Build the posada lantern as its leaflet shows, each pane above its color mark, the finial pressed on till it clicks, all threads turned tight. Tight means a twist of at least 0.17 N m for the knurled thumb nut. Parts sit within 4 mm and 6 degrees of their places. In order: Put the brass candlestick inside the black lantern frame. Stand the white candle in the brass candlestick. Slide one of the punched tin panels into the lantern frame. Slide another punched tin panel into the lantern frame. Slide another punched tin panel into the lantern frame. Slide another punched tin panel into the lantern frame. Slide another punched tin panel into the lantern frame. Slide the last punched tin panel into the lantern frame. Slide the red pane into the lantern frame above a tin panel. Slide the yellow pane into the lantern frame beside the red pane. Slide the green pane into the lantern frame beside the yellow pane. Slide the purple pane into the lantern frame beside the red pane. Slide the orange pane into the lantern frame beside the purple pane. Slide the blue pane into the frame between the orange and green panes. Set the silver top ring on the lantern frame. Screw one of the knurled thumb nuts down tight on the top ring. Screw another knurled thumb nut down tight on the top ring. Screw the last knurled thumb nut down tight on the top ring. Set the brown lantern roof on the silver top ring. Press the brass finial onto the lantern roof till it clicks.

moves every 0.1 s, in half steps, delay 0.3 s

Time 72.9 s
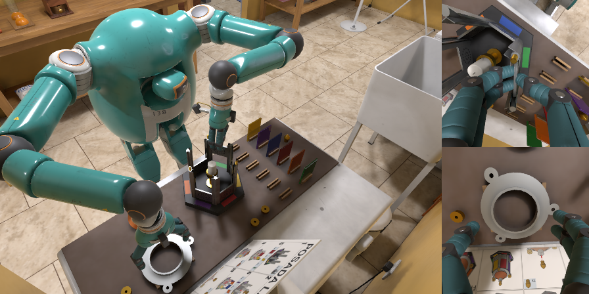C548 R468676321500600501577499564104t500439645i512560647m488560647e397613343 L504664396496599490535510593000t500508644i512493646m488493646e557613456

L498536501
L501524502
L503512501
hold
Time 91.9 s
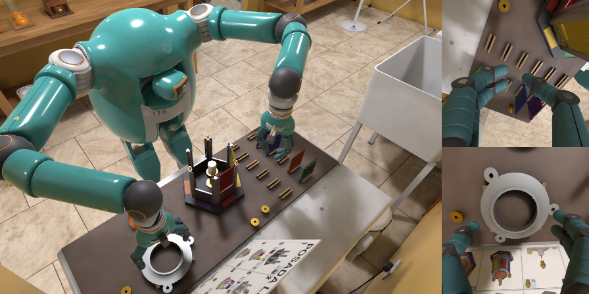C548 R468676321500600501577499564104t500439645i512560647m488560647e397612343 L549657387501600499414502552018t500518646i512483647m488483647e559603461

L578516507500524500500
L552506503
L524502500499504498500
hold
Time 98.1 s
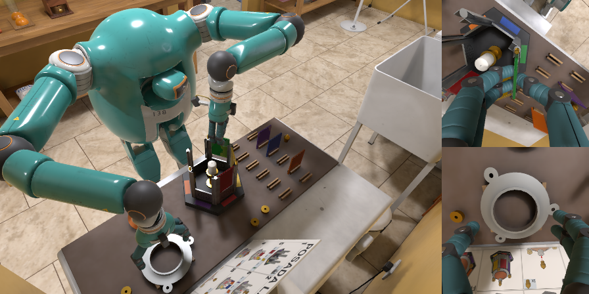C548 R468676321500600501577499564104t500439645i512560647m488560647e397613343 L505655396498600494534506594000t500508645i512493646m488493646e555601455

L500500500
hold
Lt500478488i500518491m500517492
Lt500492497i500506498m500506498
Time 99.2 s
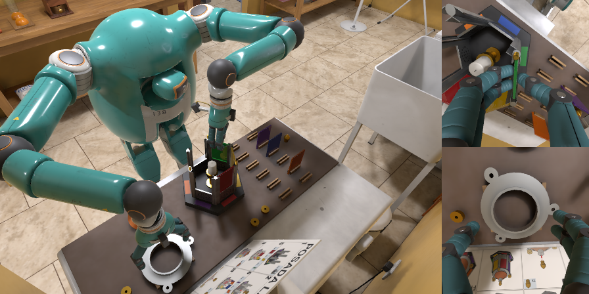C548 R468676321500600501577499564104t500439645i512560647m488560647e397613343 L504658396498600494534506594004t500511645i512490646m488490646e555602455

L530460522503472501500
L557480544504442500500
L579510559504426500500
L587534566504422500500
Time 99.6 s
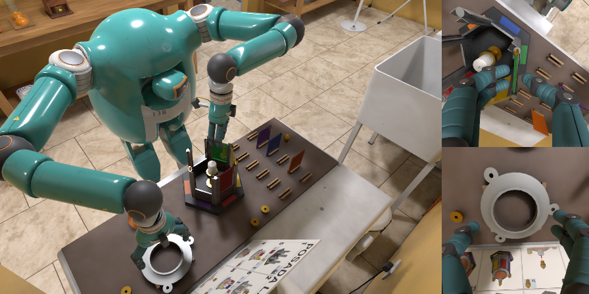C548 R468676321500600501577499564104t500439645i512560647m488560647e397612343 L505652397498600494531506595018t500518645i512483647m488483646e556598458

L588546568504424500500e538510595
L588546568504428500500e531508598
L585542567503438501500e523508595
L581536562502452499500
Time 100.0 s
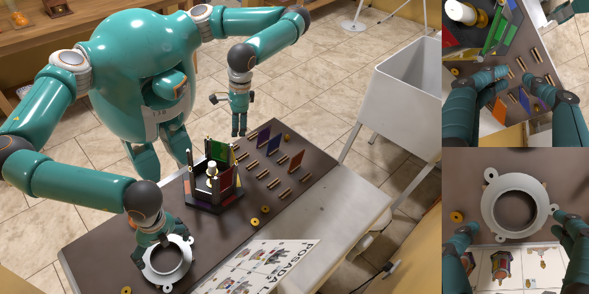C548 R468676321500600501577499564104t500439645i512560647m488560647e397613343 L522655410499600497477503597018t500518646i512483647m488483646e565599476

L564524550502470499500
L543510533502484499500
L523504516
hold
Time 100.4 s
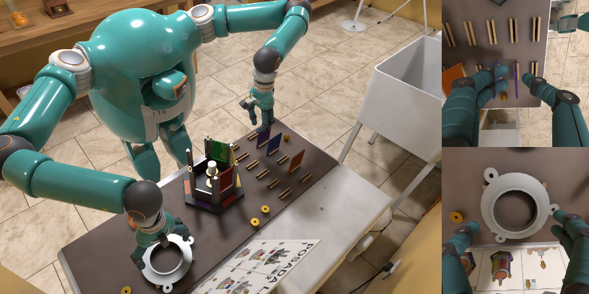C548 R468676321500600501577499564104t500439645i512560647m488560647e397613343 L540664424500600498439501579018t500518646i512483647m488482646e569600495

hold
hold
L500516500
L497534499500502500500
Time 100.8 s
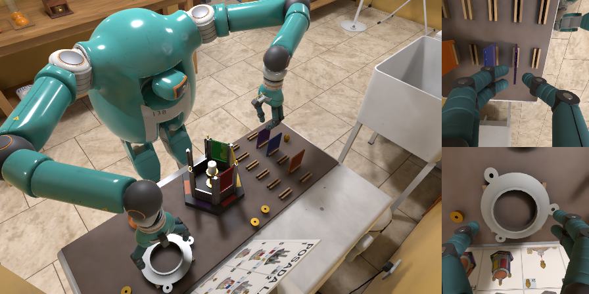C548 R468676321500600501577499564104t500439645i512560647m488560647e397612343 L544664427500600499436501577018t500518646i512483647m488482646e569601498

L497542499
L499536498
L498520501
L498506501
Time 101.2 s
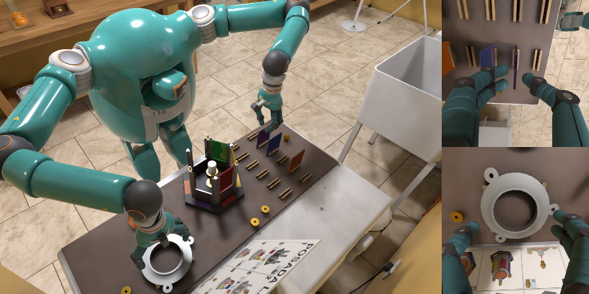C548 R468676321500600501577499564104t500439645i512560647m488560647e397613343 L544670427500600499436501577018t500518646i512483647m488482646e569603497

L500500500
hold
hold
hold
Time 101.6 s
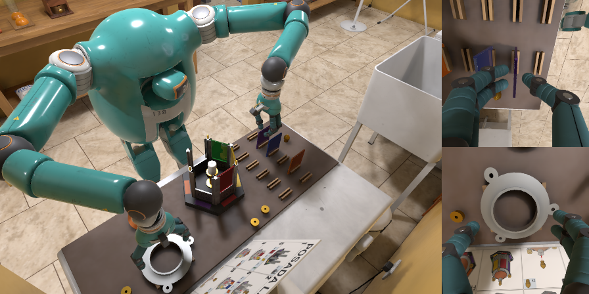C548 R468676321500600501577499564104t500439645i512560647m488560647e397612343 L544673427500600499436501577018t500518646i512483647m488482646e569605497

Lt500495500i500505500m500505500
hold
Lt500495500i500505500
Lt500495500i500505500m500505500
Lt500495500i500505500m500505500
Lt500495500i500505500m500505500
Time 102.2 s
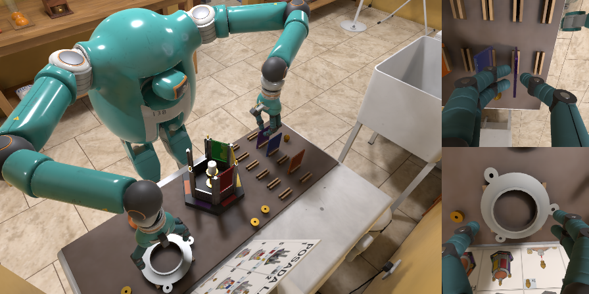C548 R468676321500600501577499564104t500439645i512560647m488560647e397612343 L544673427500600499436501577010t500514646i512487647m488487647e569605497

Lt500495500i500506500m500505500
Lt500499500i500501500m500505500
Lt500493497i500505498m500505498
Lt500482490i500514493m500513493
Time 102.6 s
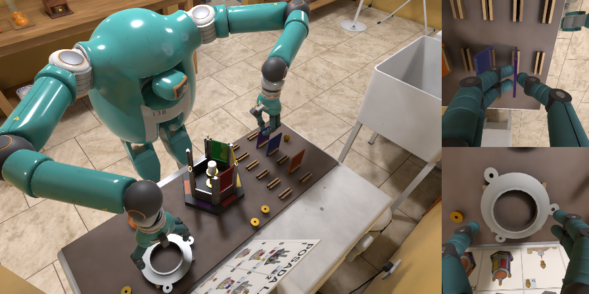C548 R468676321500600501577499564104t500439645i512560647m488560647e397612343 L544673427500600499436501577001t500509646i512491647m488491647e569605497

Lt500472482i500522488m500520488
Lt500470480i500523486m500522487
L500486500t500471481i500524487m500522488
L500464500
L491436491500490500500t500472482i500523488
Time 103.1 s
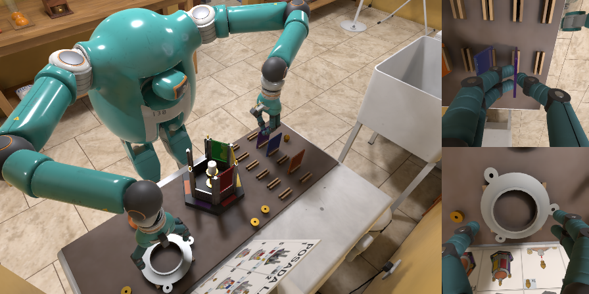C548 R468676321500600501577499564104t500439645i512560647m488560647e397613343 L544673427500600499436501577000t500507645i512492646m488493646e569605497

L478414475500476500500e491456475
L462406456500458500500
L450412439502442499500
L442424430503430501500
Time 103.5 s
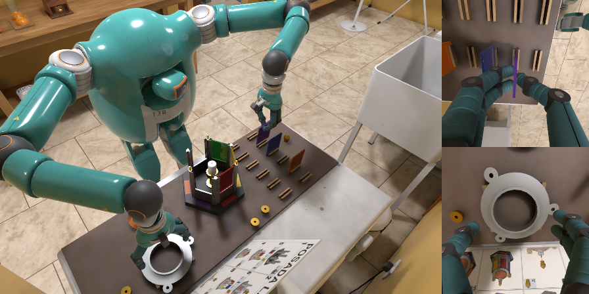C548 R468676321500600501577499564104t500439645i512560647m488560647e397612343 L543663426500600499432501574000t500507645i512493646m488493646e568599495

L435430424500424500500
L431438419500420500500
L430444418500418500500e447456408
L429450416500416500500e438456412
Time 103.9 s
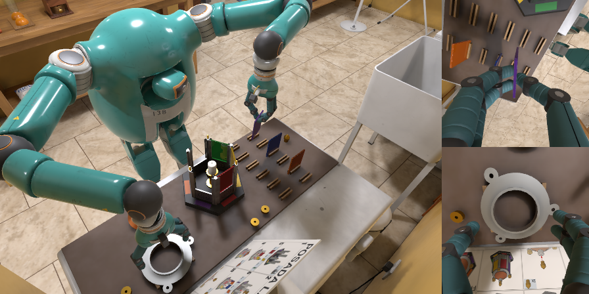C548 R468676321500600501577499564104t500439645i512560647m488560647e397612343 L532645412500600500407500537000t500507645i512493646m488493646e563590477

L426454415499414498500e428460414
L425458413497412499500e421464417
L425466411498410501500e414470421
L425478411500412500500
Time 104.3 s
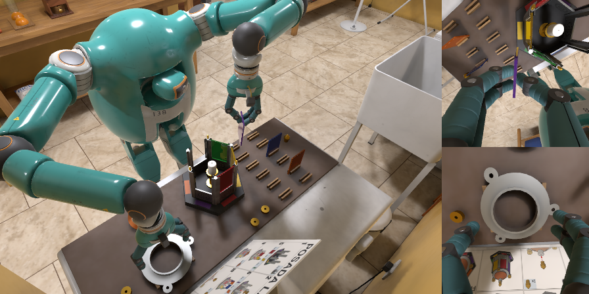C548 R468676321500600501577499564104t500439645i512560647m488560647e397612343 L516633394500600500403500476000t500507645i512493646m488493646e550581456

L425486413499414498500
L439504429497428499500
L461520454497452499500
L483522477498476501500
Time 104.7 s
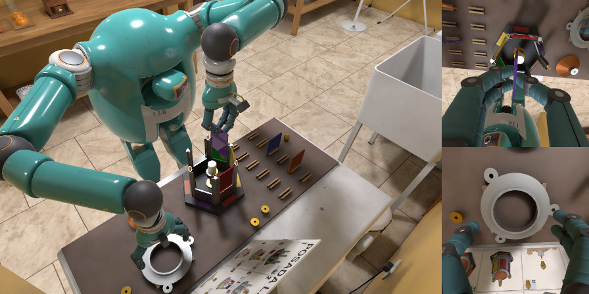C548 R468676321500600501577499564104t500439645i512560647m488560647e397612343 L500626375500600501438500422000t500507645i512493646m488493646e529577439

L497514493
L500504500
hold
hold
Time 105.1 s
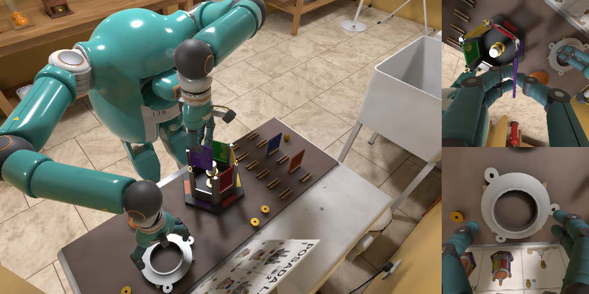C548 R468676321500600501577499564104t500439645i512560647m488560647e397613343 L493629366500600500465500406000t500507645i512493646m488493646e522579434

L501514497504500498500
L500528496508500494500
L500530496
L499526498
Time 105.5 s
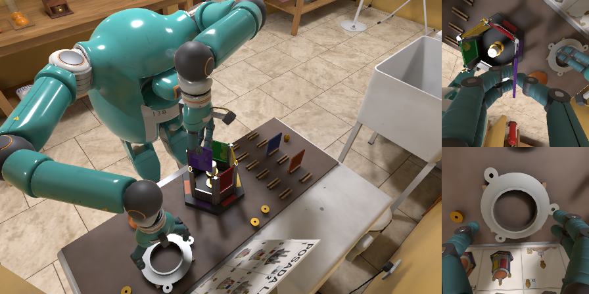C548 R468676321500600501577499564104t500439645i512560647m488560647e397612343 L493630366500600500465500406000t500507645i512493646m488493646e522579433

L501526502500500500500
L501532502
L500550500
L499570498
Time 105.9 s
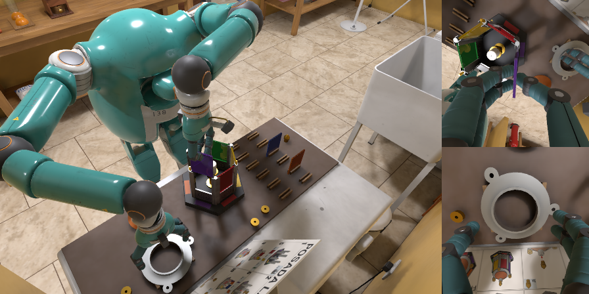C548 R468676321500600501577499564104t500439645i512560647m488560647e397613343 L493636365502600503465504407000t500507645i512493646m488493646e521582432

L500572500
L500562500
L500544500
L498528501
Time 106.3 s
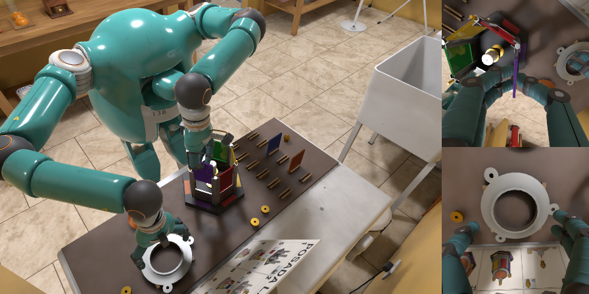C548 R468676321500600501577499564104t500439645i512560647m488560647e397613343 L493648365502600504465504407000t500507645i512493646m488493646e523589430

L498512501
hold
hold
hold
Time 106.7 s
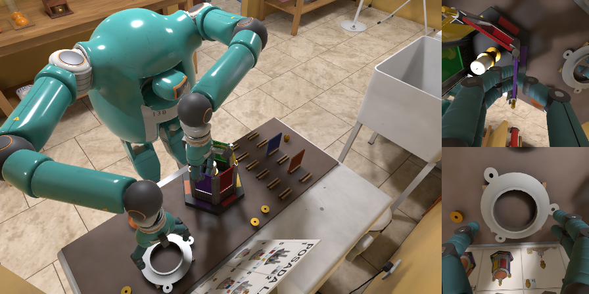C548 R468676321500600501577499564104t500439645i512560647m488560647e397612343 L493657365502600504465504407000t500507645i512493646m488493646e524592430

Lt500485492i500512494m500512494
Lt500501500i500501500m500501500
Lt500501500i500499500m500499500
L500498500t500502500i500497500m500497500
Lt500503500i500496500m500496500
L500494500t500508500i500492500m500492500
L500476500t500508500i500493500
L505454502500498500500
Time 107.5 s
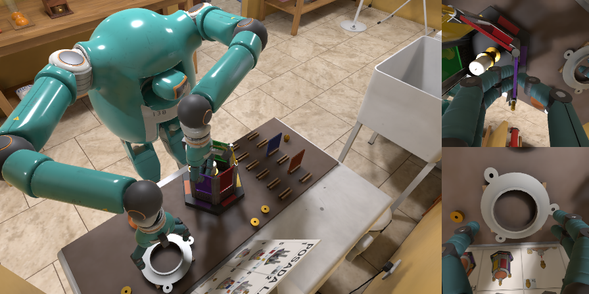C548 R468676321500600501577499564104t500439645i512560647m488560647e397613343 L493657365502600504465504407003t500510645i512490647m488490646e524592430

L524434509500490500500
L547430521500478500500
L577454533498464501500
L598484541497454499500e568476557
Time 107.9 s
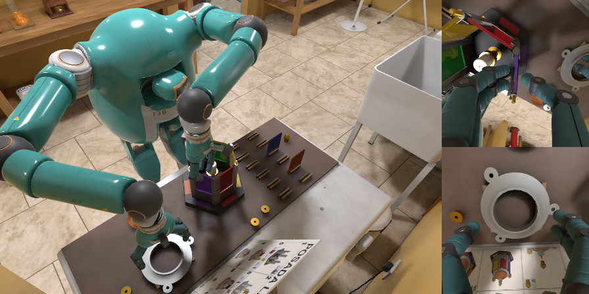C548 R468676321500600501577499564104t500439645i512560647m488560647e397613343 L494650366502600504466504406017t500518645i512483647m488483647e525587432

L608510545497452499500e571488560
L606520544498452501500
L604532545498452501500
L603532543498454501500
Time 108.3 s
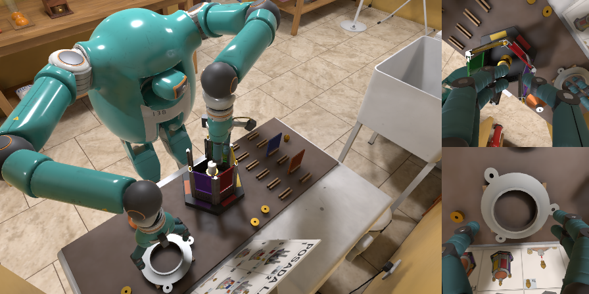C548 R468676321500600501577499564104t500439645i512560647m488560647e397612343 L511642373502600502493502400018t500518645i512483647m488483647e538582443

L601534544498456501500
L601540544500458500500
L600542542500460500500
L598544541498462501500
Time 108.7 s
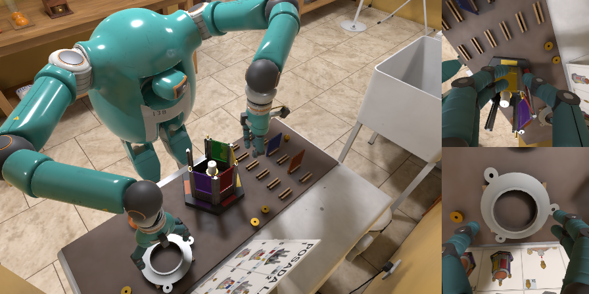C548 R468676321500600501577499564104t500439645i512560647m488560647e397612343 L533648383500600501528501404018t500518645i512483647m488483647e551585457

L595544540498466501500e530516546
L587540537500472500500
L568530529499482498500
L546522519499492498500
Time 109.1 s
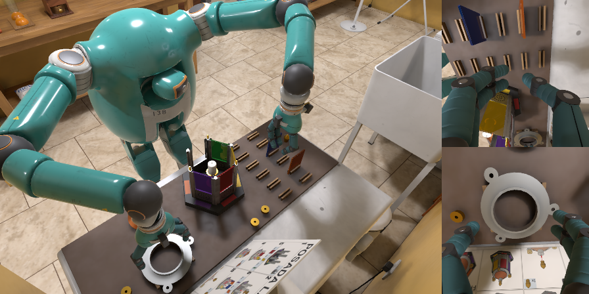C548 R468676321500600501577499564104t500439645i512560647m488560647e397612343 L555658393499600500555500417018t500518645i512483647m488483647e559589467

L522510510
hold
L500500500500500500500
hold
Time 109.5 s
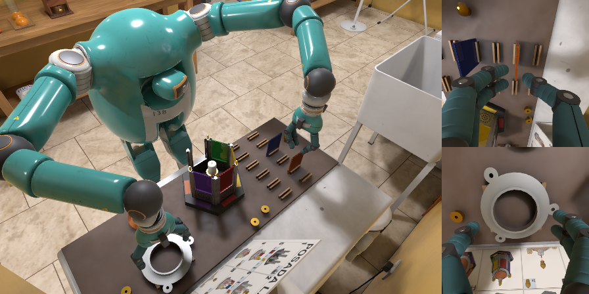C548 R468676321500600501577499564104t500439645i512560647m488560647e397612343 L568664398499600499564500423018t500518645i512483647m488483647e562592472

L499504498
L497518499
L498534501500502500500
L500540500
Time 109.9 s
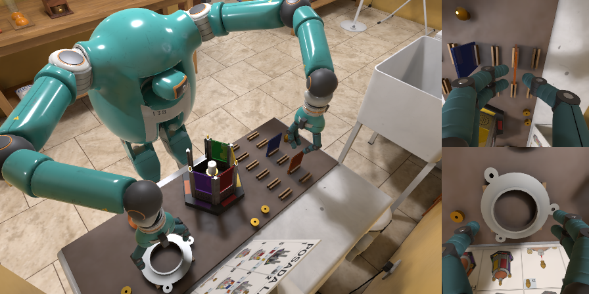C548 R468676321500600501577499564104t500439645i512560647m488560647e397612343 L568664398499600499564500424018t500518645i512483647m488483647e562592472

L502534499
L500520500
hold
L500500500
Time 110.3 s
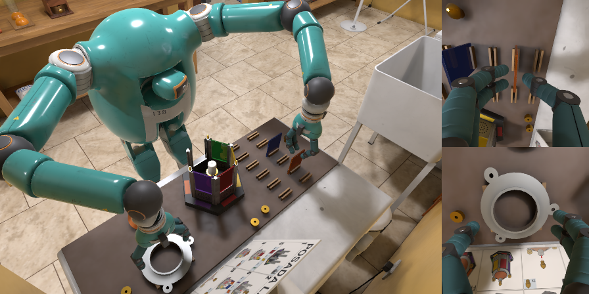C548 R468676321500600501577499564104t500439645i512560647m488560647e397612343 L568672398499600499564500423018t500518645i512483647m488483647e562596471

hold
Lt500496500i500504500m500504500
Li500505500m500505500
Lt500496500i500505500
Lt500496500i500505500m500505500
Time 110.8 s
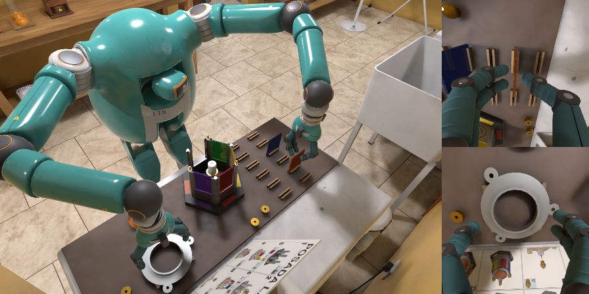C548 R468676321500600501577499564104t500439645i512560647m488560647e397612343 L568673398499600499564500423018t500518645i512483647m488483647e563596471

Lt500496500i500505500m500505500
Lt500496500i500505500m500505500
Lt500496500i500505500m500505500
Lt500496500i500506500m500505500
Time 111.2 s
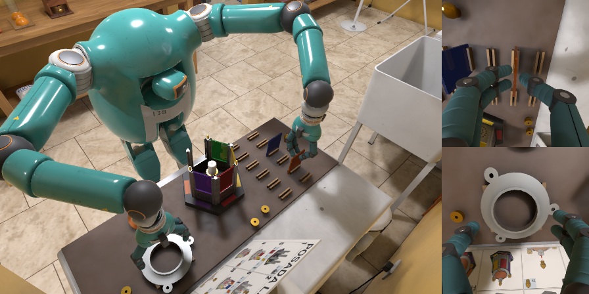C548 R468676321500600501577499564104t500439645i512560647m488560647e397612343 L568672398499600499564500423006t500513645i512489647m488489647e563596471

Lt500495498i500504498m500504498
Lt500484492i500512494m500512494
Lt500474483i500520488m500520488
Lt500472481i500522487m500522487
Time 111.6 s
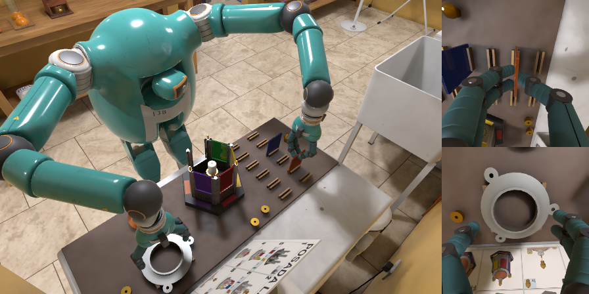C548 R468676321500600501577499564104t500439645i512560647m488560647e397612343 L568672398499600499564500423001t500511646i512493647m488493647e562596471

L500496500t500472482i500523487m500522488
L500478500
L497454499500498500500t500473483
L482428495500492500500
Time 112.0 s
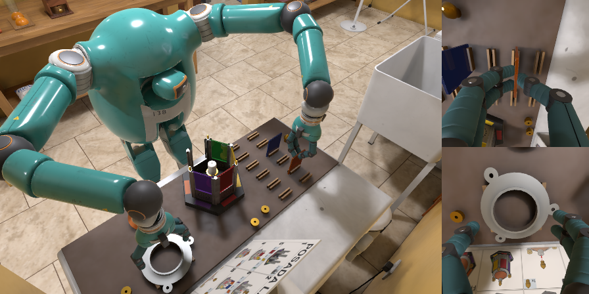C548 R468676321500600501577499564104t500439645i512560647m488560647e397612343 L568672399499600499564500423000t500508644i512494646m488494646e563596471

L464414492500486500500
L441414485500476500500
L424424482502468499500
L409434480502464499500e470452476
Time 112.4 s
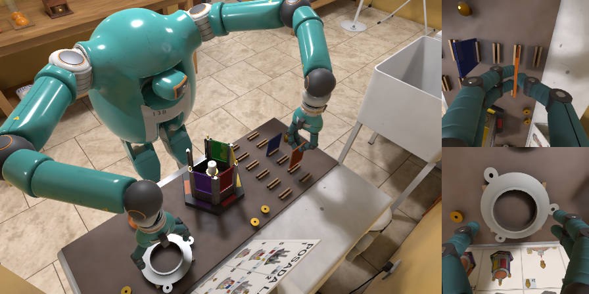C548 R468676321500600501577499564104t500439645i512560647m488560647e397612343 L564658398499600499568500427000t500508644i512494646m488494646e561589472

L404440478500462500500e466452474
L400448477500460500500e463456471
L398456478501460502500e460462465
L398460478501460502500
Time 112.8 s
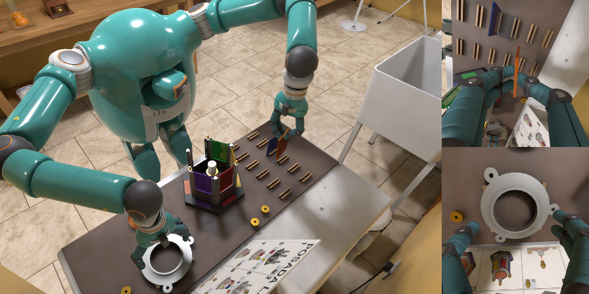C548 R468676321500600501577499564104t500439645i512560647m488560647e397612343 L546643393500600499584499446000t500508644i512494646m488494646e555579467

L397464476500460500500
L394466475500460500500
L393470476500460500500
L392476474500462500500
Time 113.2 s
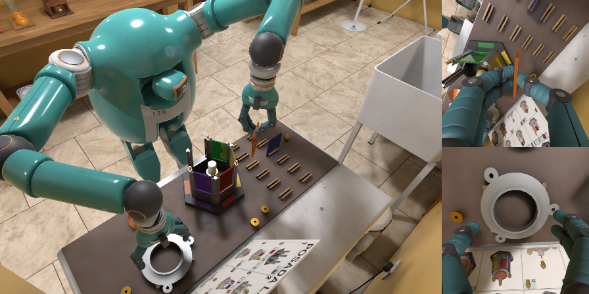C548 R468676321500600501577499564104t500439645i512560647m488560647e397612343 L523635388500600499597500474000t500508644i512494646m488494646e545571459

L392482474498464501500
L394488475499468503500
L402494478499474503500
L426502483500482500500
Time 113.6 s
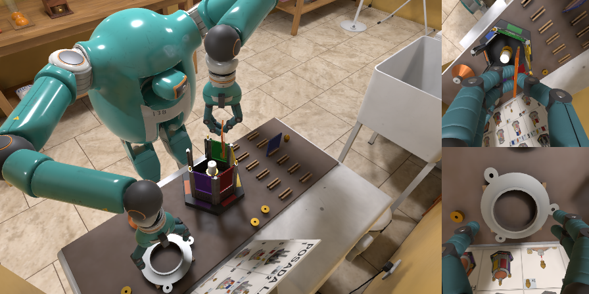C548 R468676321500600501577499564104t500439645i512560647m488560647e397612343 L500629382500600499600500502000t500508644i512494646m488494646e532565450

L451506489
L476506496500498500500
hold
hold
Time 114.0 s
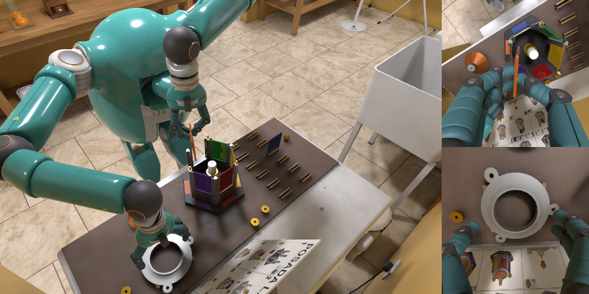C548 R468676321500600501577499564104t500439645i512560647m488560647e397612343 L483629378500600499599500516000t500508644i512494646m488494646e521564443

hold
L500514500497498508500
L500528500496498515500
L501530502
